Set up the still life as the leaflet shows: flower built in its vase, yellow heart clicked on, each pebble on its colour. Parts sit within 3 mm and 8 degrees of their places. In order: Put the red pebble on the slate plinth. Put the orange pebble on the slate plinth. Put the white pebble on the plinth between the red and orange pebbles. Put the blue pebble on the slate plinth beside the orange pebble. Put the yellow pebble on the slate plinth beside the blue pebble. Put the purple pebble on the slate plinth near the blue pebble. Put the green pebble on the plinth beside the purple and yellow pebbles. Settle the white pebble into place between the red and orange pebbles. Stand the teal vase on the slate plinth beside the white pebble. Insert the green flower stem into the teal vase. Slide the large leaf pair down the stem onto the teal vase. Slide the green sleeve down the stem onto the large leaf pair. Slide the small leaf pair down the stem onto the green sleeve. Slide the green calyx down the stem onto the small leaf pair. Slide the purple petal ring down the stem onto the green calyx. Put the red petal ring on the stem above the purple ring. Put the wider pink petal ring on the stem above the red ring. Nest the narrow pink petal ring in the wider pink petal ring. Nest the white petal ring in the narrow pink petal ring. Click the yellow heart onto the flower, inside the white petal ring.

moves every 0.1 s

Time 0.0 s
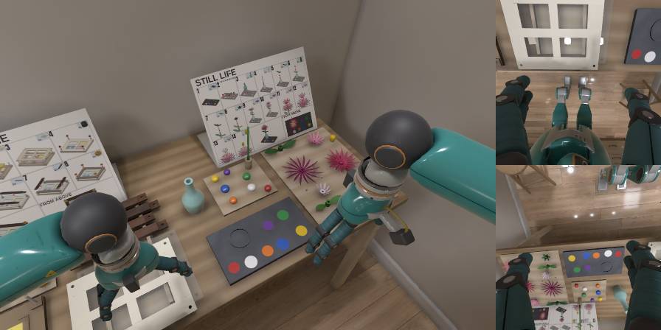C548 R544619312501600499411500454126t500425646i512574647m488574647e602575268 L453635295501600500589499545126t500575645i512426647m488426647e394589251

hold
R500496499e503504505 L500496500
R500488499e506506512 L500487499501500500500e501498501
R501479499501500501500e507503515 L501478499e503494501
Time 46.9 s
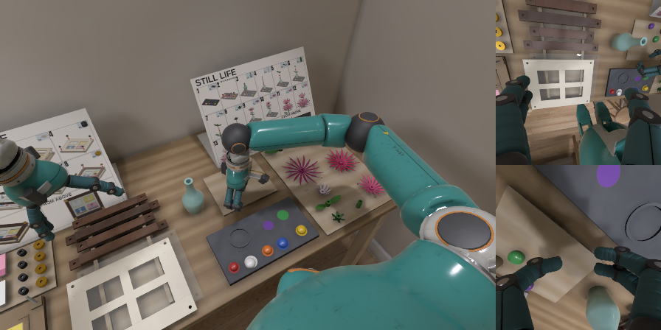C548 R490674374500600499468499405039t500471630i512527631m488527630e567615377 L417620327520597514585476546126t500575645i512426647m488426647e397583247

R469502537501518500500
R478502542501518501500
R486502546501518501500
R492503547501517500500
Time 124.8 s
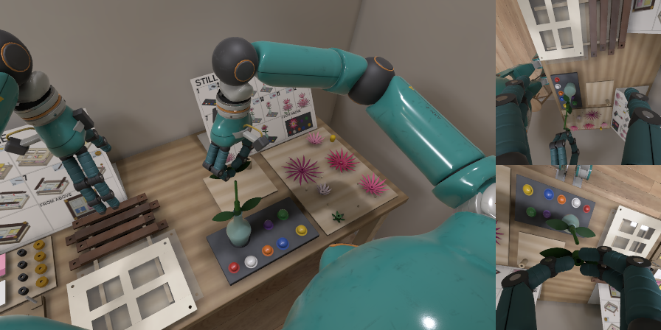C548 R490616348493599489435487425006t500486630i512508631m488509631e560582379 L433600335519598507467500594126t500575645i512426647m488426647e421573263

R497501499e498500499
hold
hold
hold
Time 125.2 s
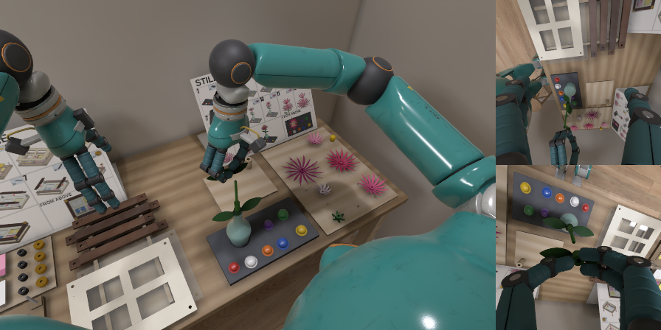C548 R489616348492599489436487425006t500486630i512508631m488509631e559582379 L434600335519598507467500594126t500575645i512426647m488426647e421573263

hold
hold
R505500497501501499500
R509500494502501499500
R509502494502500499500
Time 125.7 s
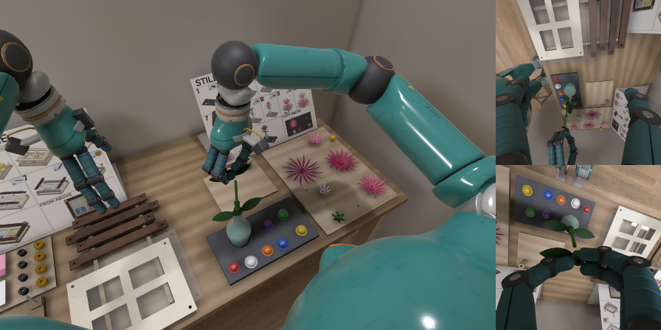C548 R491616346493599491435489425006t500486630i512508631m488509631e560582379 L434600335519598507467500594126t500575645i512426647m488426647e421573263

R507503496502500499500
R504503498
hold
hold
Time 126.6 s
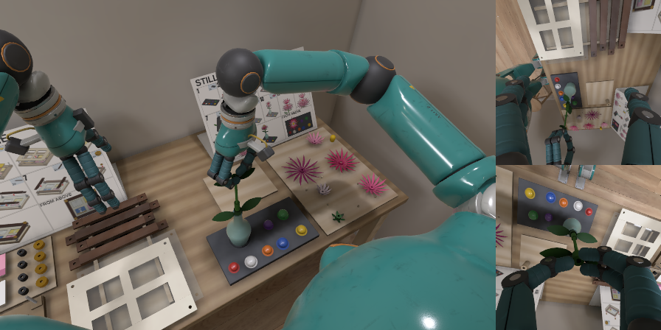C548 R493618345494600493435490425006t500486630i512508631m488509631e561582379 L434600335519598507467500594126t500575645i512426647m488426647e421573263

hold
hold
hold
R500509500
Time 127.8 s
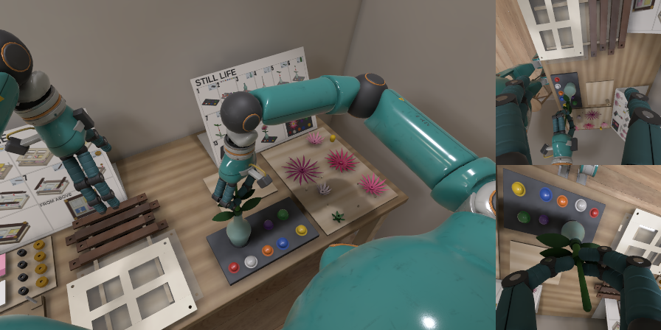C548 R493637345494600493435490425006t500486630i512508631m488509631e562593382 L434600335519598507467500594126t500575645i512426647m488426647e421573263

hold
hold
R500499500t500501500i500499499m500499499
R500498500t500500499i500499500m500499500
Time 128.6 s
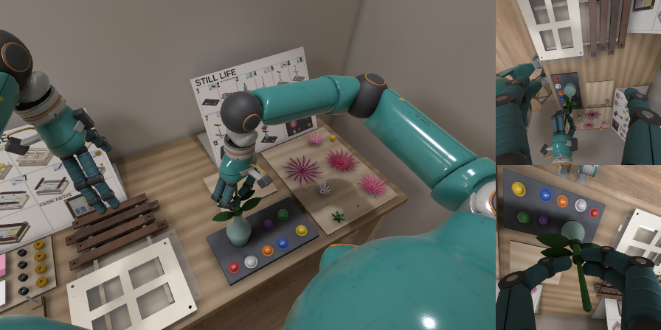C548 R493637345494600493435490425013t500483630i512512631m488513631e562593382 L434600335519598507467500594126t500575645i512426647m488426647e421573263

Rt500497500i500507500
hold
hold
R500490500t500497500i500505500m500504500e500490499
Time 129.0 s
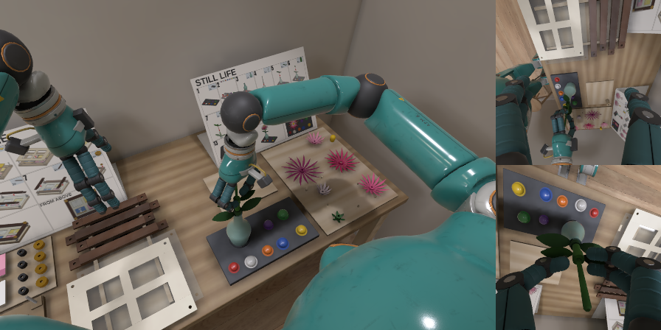C548 R493636345494600492435490425021t500480630i512518631m488518631e562593382 L434600335519598507467500594126t500575645i512426647m488426647e421573263

R500477500t500493500i500508500m500507500
R500463500
R502457500
R514466503500500499500
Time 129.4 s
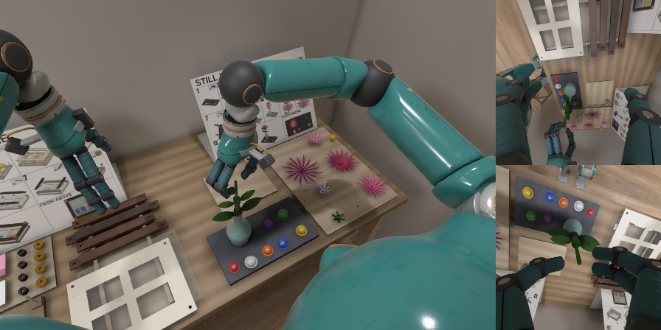C548 R494621345494600493435490425034t500474630i512525631m488525631e562585380 L434600335519598507467500594126t500575645i512426647m488426647e421573263

R528483507501500499500
R538506509501500499500
R542524510501500499500
R543533510e540518516
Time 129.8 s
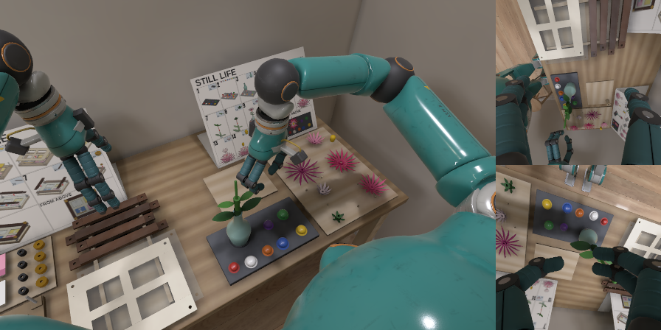C548 R510625349495600494435492425035t500473630i512525631m488525631e574586386 L434600335519598507467500594126t500575645i512426647m488426647e421573263

R542534510501500498500
R541535510501499498500
R542535510501499498500
R542535510
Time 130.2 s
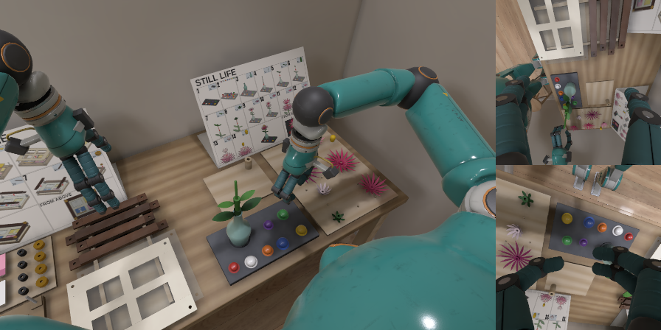C548 R529640353497600496435495424035t500473630i512525631m488525631e592594391 L434600335519598507467500594126t500575645i512426647m488426647e421573263

R542535510501500499500
R541535510502500499500
R541535510
R541535510501500498500
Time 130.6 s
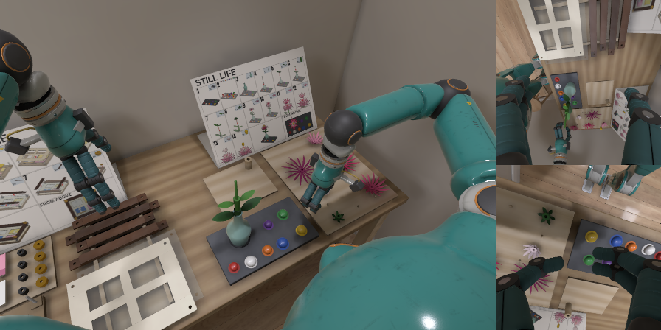C548 R547656357498600498435497424035t500473630i512525631m488525631e613602390 L434600335519598507467500594126t500575645i512426647m488426647e421573263

R541535510501499498500
R538536509501499499500e543504486
R534535508501500499500
R524529505501500499500
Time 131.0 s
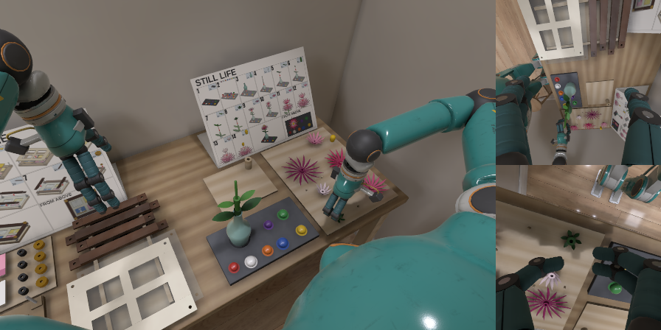C548 R562671361500600499435499424035t500473630i512525631m488525631e632604384 L434600335519598507467500594126t500575645i512426647m488426647e421573263

R513522503501500499500
R505512501
hold
hold
R500500500
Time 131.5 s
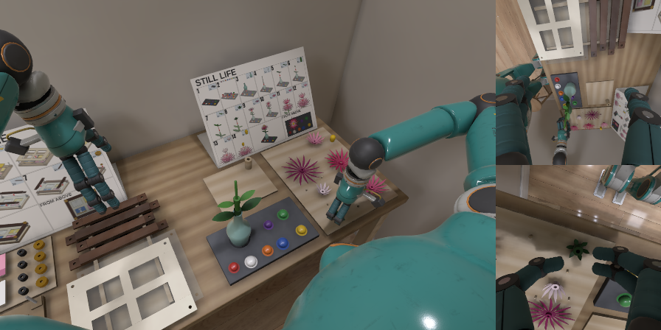C548 R564675361500600500435500424035t500473630i512525631m488525631e635606383 L434600335519598507467500594126t500575645i512426647m488426647e421573263

hold
hold
R500508501t500507500i500495500m500494500
R500515501
R500517501i500495500
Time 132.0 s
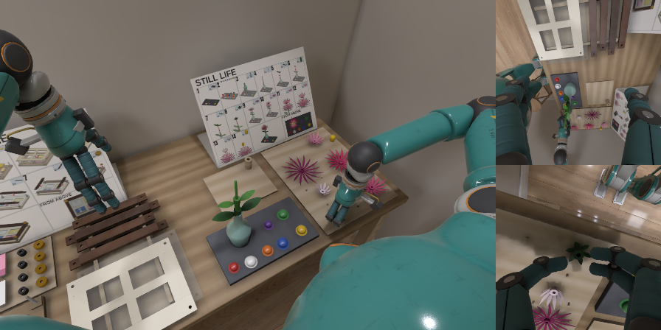C548 R564679361501600500435500424025t500479630i512522631m488520631e635608382 L434600335519598507467500594126t500575645i512426647m488426647e421573263

R499515501i500495500m500494500
R500509500t500501500i500495500m500494500
R500503500t500502500i500495500m500494500
Rt500503500i500495500m500494500
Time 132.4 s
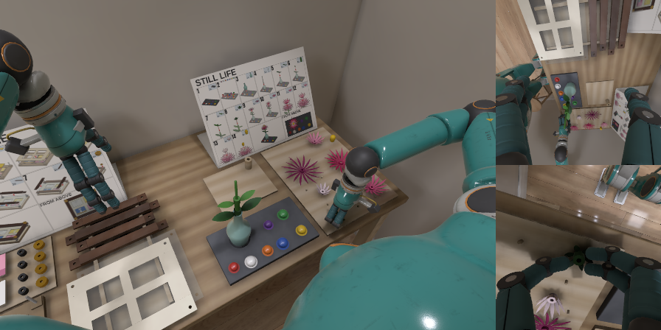C548 R564682362501600500435500424017t500481630i512516631m488514631e635611382 L434600335519598507467500594126t500575645i512426647m488426647e421573263

Rt500504500i500495500m500494500
Rt500504500i500495500m500494500
Rt500504499i500495499m500494499
Rt500504499i500495499m500494499
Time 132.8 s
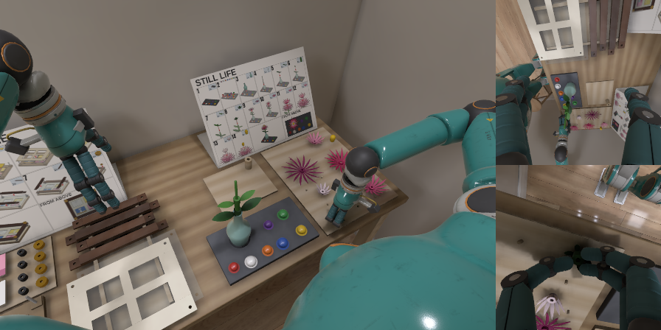C548 R564682361500600500435500424007t500485630i512511631m488508631e635611382 L434600335519598507467500594126t500575645i512426647m488426647e421573263

Rt500504500i500495500m500499500
Rt500499500i500495500
Rt500501499i500499499m500498498
Ri500499498m500497498
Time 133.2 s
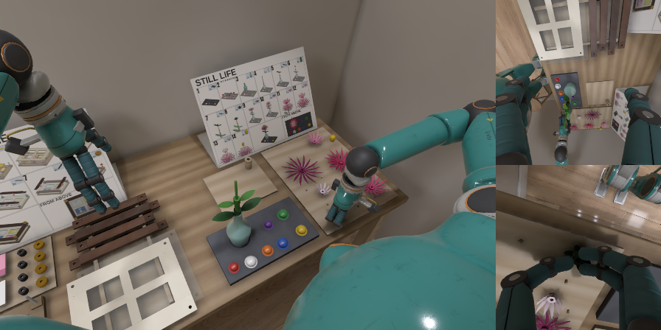C548 R564682361500600500435500424006t500486630i512509631m488508631e634611382 L434600335519598507467500594126t500575645i512426647m488426647e421573263

hold
Rt500502499
R500500499
hold
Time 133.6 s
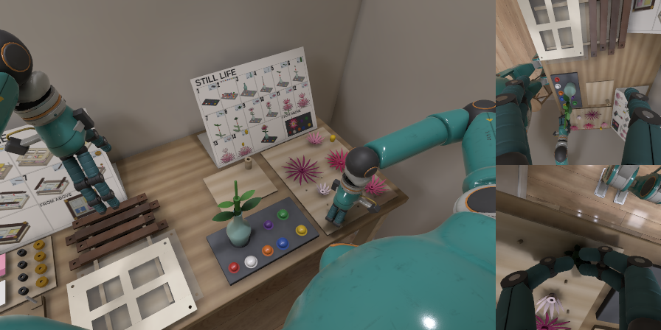C548 R564682361501600500435500424006t500486630i512509630m488508631e634611382 L434600335519598507467500594126t500575645i512426647m488426647e421573263

hold
hold
R500496500
R500492500
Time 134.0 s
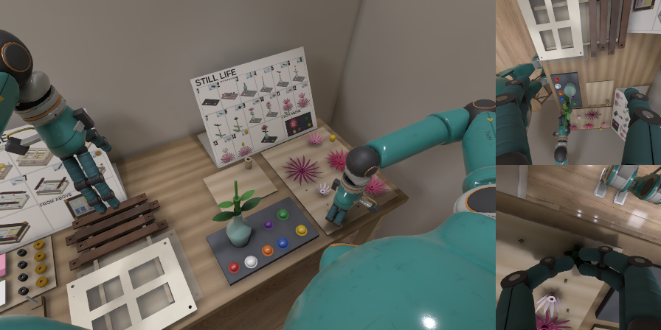C548 R564681361500600500435500424006t500486630i512509630m488507631e634611382 L434600335519598507467500594126t500575645i512426647m488426647e421573263

R500491500
R500492500t500502499i500499500
R500495500t500502499i500498499m500499500
hold
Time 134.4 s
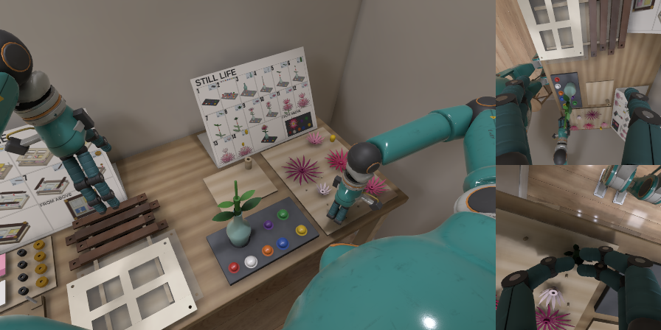C548 R564678361500600500435500424004t500487629i512510631m488505630e635609383 L434600335519598507467500594126t500575645i512426647m488426647e421573263

Ri500497499
Rt500502499
R500498500
R500491500
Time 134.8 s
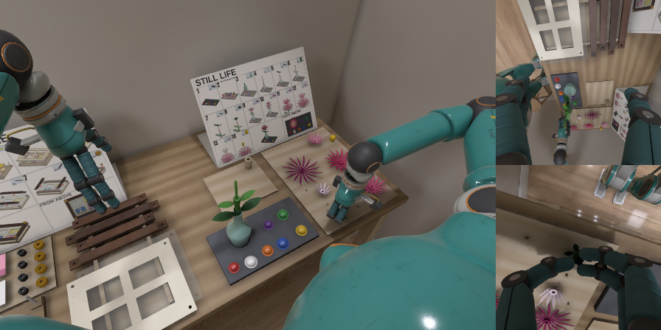C548 R564678361501600500435500424004t500487629i512509631m488505630e635609383 L434600335519598507467500594126t500575645i512426647m488426647e421573263

R499481500
R498469500
R497458500
R495451499
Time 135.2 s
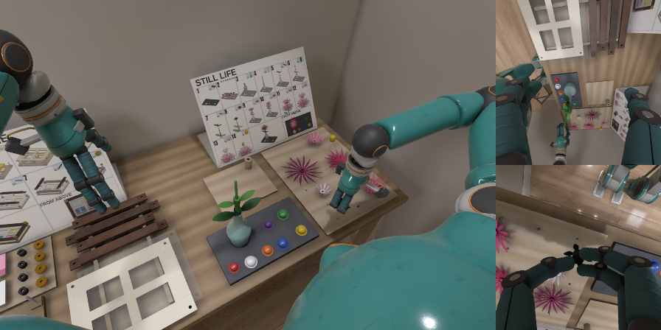C548 R563663361500600500435500424004t500487629i512509631m488505630e635602383 L434600335519598507467500594126t500575645i512426647m488426647e421573263

R491447498499499500500
R486446498
R481448496e475476507
R473453495
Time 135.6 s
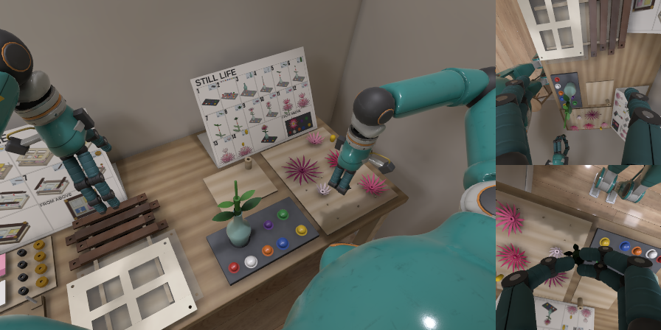C548 R556640360500600500436500423004t500487629i512509631m488505630e628591385 L434600335519598507467500594126t500575645i512426647m488426647e421573263

R466458494
R458467492499500500500
R452475491
R448481491
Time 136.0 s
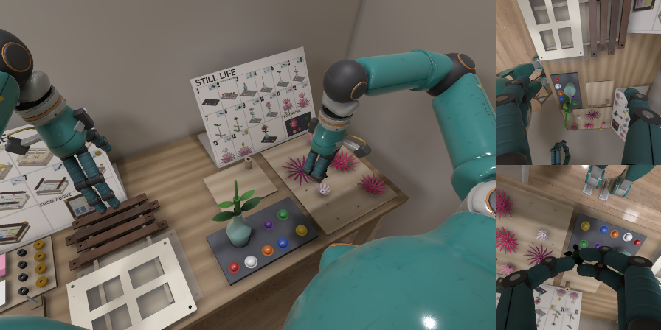C548 R538626357500600499436499423004t500487629i512509631m488505630e606586389 L434600335519598507467500594126t500575645i512426647m488426647e421573263

R447483491
R447484490e449481492
R448484491e454476487
R448484491500499501500e454481484
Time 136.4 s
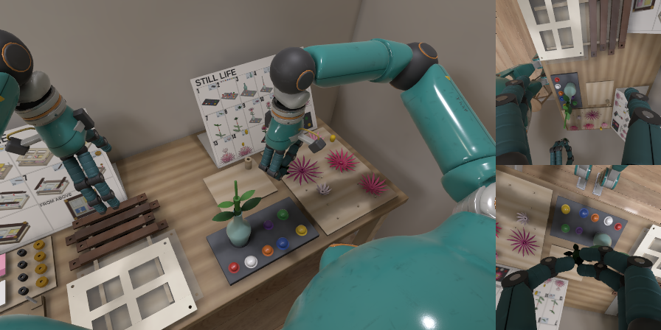C548 R515619353501600498436499423004t500487629i512509631m488505630e582579386 L434600335519598507467500594126t500575645i512426647m488426647e421573263

R448484491e454487482
R452488491e457492481
R457491492e463494481
R468495495500500501500e474496485
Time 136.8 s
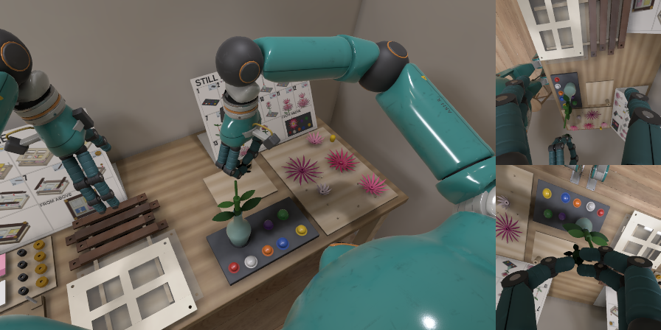C548 R495614349500600498437499422004t500487629i512509631m488505630e563574378 L433600335519598507467500594126t500575645i512426647m488426647e421572263

R480502497
R490501499
hold
hold
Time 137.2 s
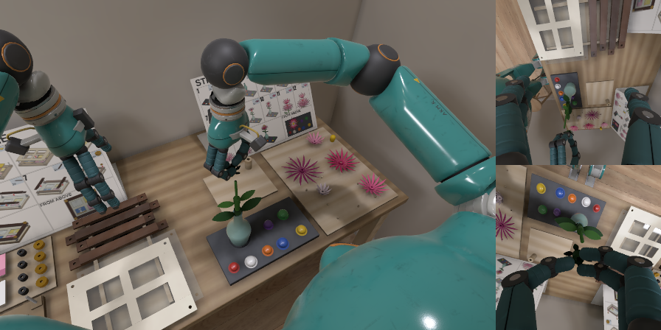C548 R491615349500600498437498422004t500487629i512509631m488505630e559574376 L434600335519598507467500594126t500575645i512426647m488426647e421573263

hold
hold
R503500495499500500500
R505501490
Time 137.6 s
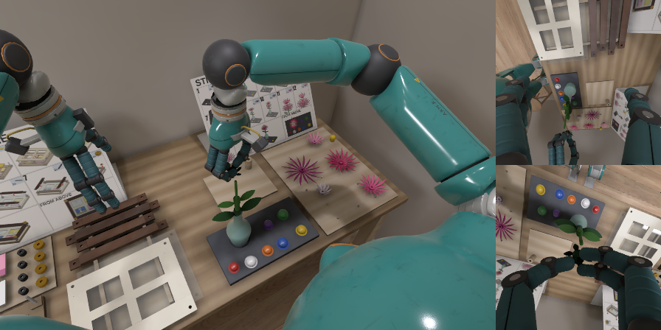C548 R492615348500600497437498422004t500487629i512509631m488505630e559574376 L434600335519598507467500594126t500575645i512426647m488426647e421573263

R505503490499500500500
R504505493498500500500
R502504497
hold
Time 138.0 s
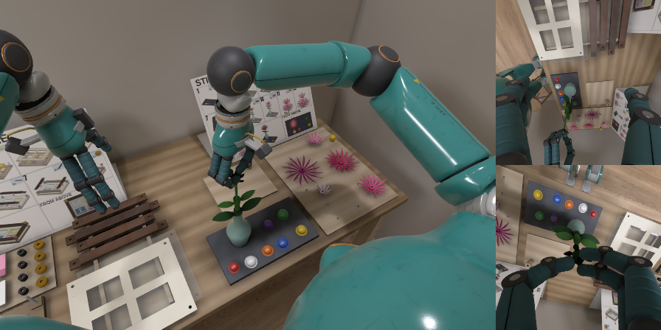C548 R493616345500600495437496423004t500487629i512509631m488505630e560575377 L434600335519598507467500594126t500575645i512426647m488426647e421573263

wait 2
R500501500
R499502500
R499503500
R500503500
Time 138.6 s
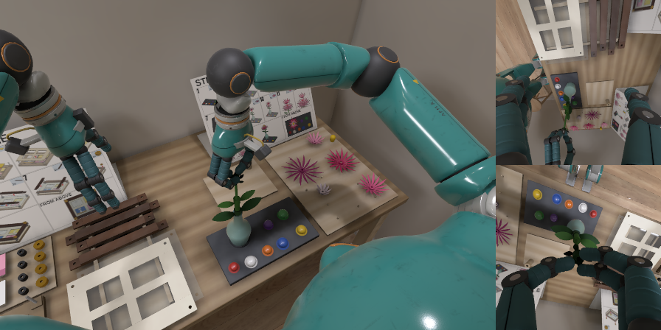C548 R493617345500600495437496423004t500487629i512509631m488505630e559576377 L434600335519598507467500594126t500575645i512426647m488426647e421573263

R500503500
R500503500
R500502500
hold
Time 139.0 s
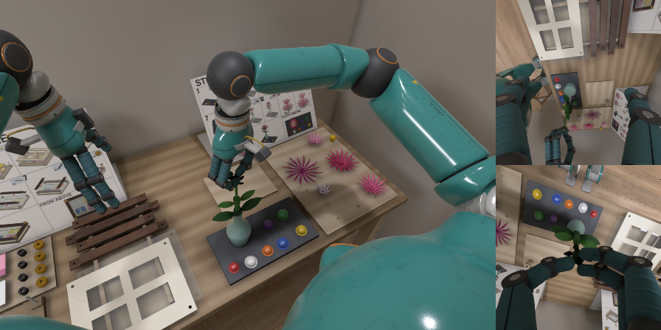C548 R493618345500600495437496423004t500487629i512509631m488505630e559577377 L434600335519598507467500594126t500575645i512426647m488426647e421573263

hold
R500509500
R500519500
R500527500
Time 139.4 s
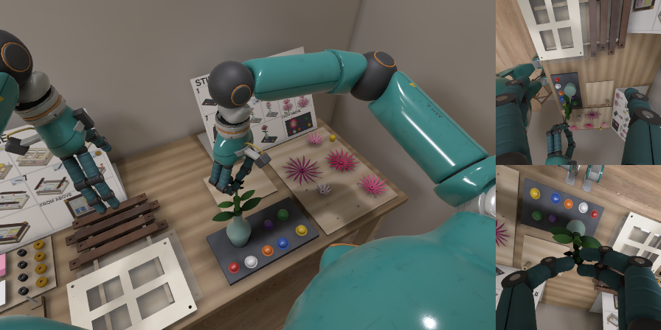C548 R493624345500600495437496423004t500487629i512509631m488505630e559579378 L434600335519598507467500594126t500575645i512426647m488426647e421573263

R500529501
R500524500
R501516500e501505502
R500508500
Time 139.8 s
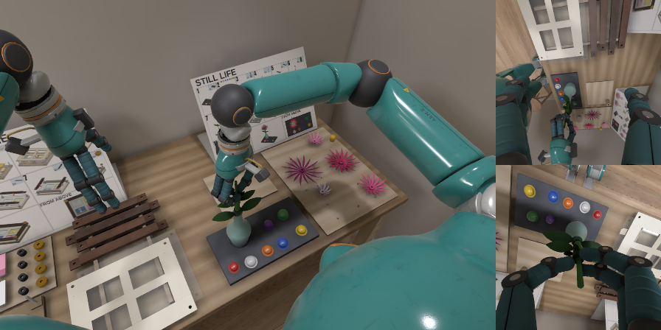C548 R493633345500600495437496423004t500487629i512509631m488505630e560584379 L434600335519598507467500594126t500575645i512426647m488426647e421573263

R500502500
hold
hold
R500499500t500501500i500498499
R500498500t500499500i500499500
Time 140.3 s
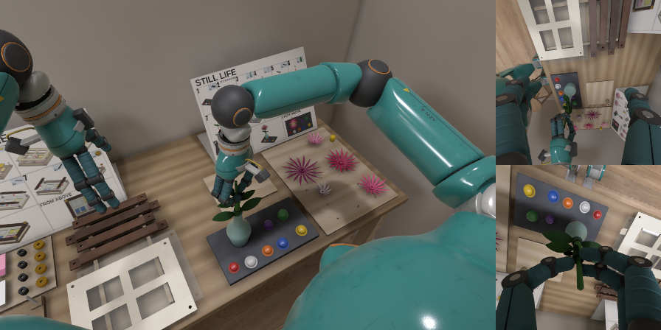C548 R493633345500600495437496423004t500487630i512509631m488505630e560584379 L434600335519598507467500594126t500575645i512426647m488426647e421573263

Rt500498500i500502500m500502500
Rt500497500i500503500m500503500
Rt500495500i500507500m500509500
Rt500495500i500508500m500512500
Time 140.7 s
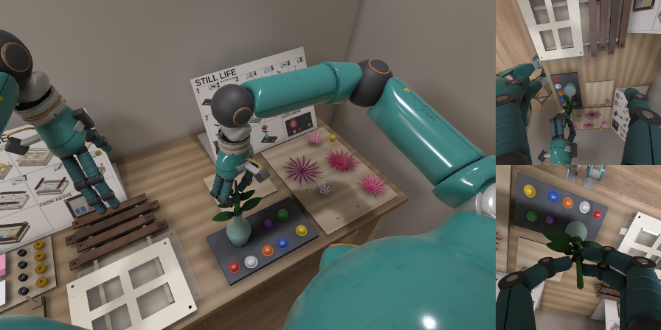C548 R493632345500600495437496423012t500483630i512513631m488510630e560584379 L434600335519598507467500594126t500575645i512426647m488426647e421573263

Rt500497500i500506500
hold
hold
hold
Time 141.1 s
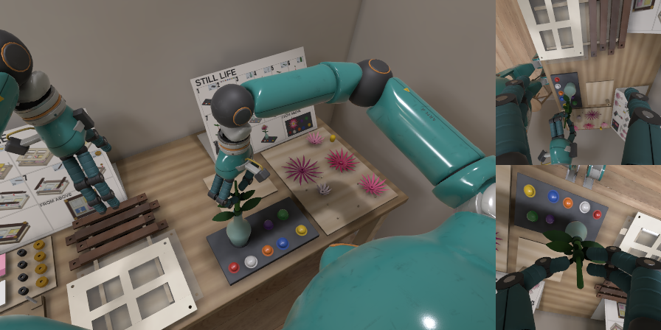C548 R493632345500600495437496423020t500481629i512518631m488518630e560584379 L434600335519598507467500594126t500575645i512426647m488426647e421573263

R500490500t500497500i500503500m500503500
R500479500t500493500i500507500m500507500
R500466500
R502460503t500496500
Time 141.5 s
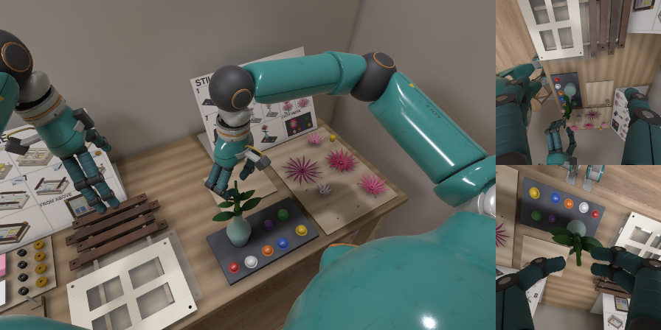C548 R493622345500600495437496423032t500475629i512524631m488524630e560580378 L434600335519598507467500594126t500575645i512426647m488426647e421573263

R511469514501500499500
R521486526
R527507533e532505517
R528522535
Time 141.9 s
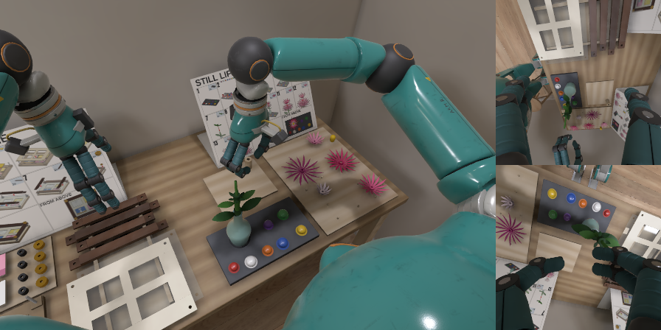C548 R502619356501600496437498423034t500474629i512525631m488525630e568577381 L434600335519598507467500594126t500575645i512426647m488426647e421573263

R527530534501500500500
R526532533
R526532533
R526532533501501500500
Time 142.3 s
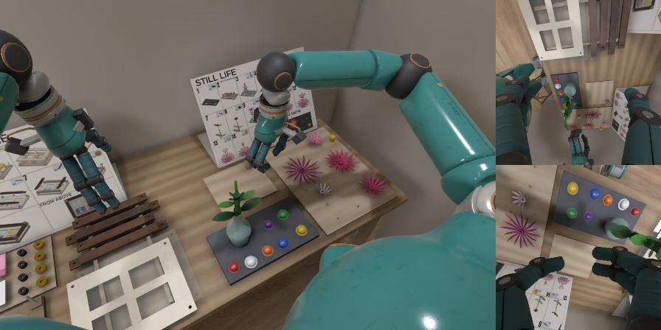C548 R514632371500600497437498423034t500474629i512525631m488525630e583586388 L434600335519598507467500594126t500575645i512426647m488426647e421573263

R527532533
R527532533501500500500e534515506
R526532533e531513504
R526532532501500500500e529513502
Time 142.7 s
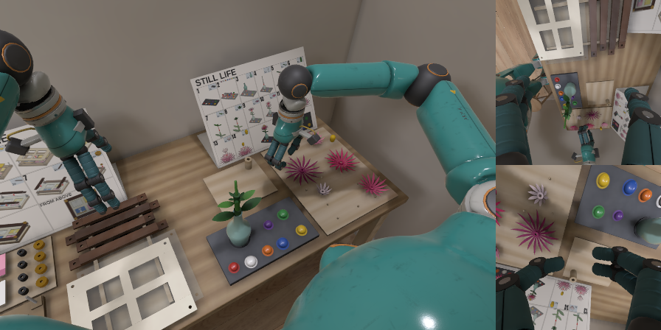C548 R525646385500600498436499423034t500474629i512525631m488525630e598593391 L434601335519598507467500594126t500575645i512426647m488426647e421573263

R526531532
R527532533501500500500
R526534532
R524535531501501500500
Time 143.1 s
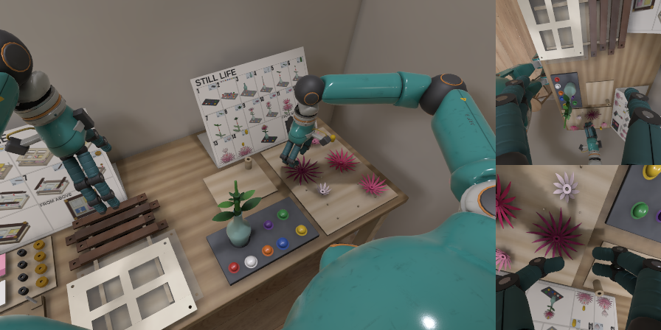C548 R537660398500600499436499423034t500474629i512525631m488525630e610599390 L434600335519598507467500594126t500575645i512426647m488426647e421573263

R521536527
R518536522502500500500
R512530514
R506522507
